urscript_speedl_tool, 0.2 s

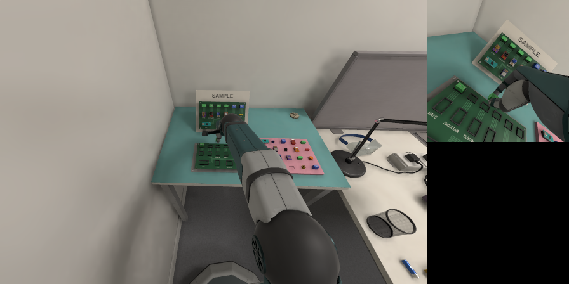R 23 537 483, -12 99 3, 2 -3 100, 1, tips 15 35 124, 16 58 125, 7 44 64. Base. Head 83 49. Camera 605, 0 76 65, 100 0 0

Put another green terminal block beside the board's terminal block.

speedl(in_tool([0.000, 0.000, 0.000, 0.00, 0.00, 0.00]), a=5)
rq_move(255)
set_thumb([0.000, 0.000, 0.000])
set_index([0.000, 0.000, 0.000])
set_middle([0.000, 0.000, 0.000])
set_base([-0.160, 0.000, 0.00])
set_head([0.00, 0.00])
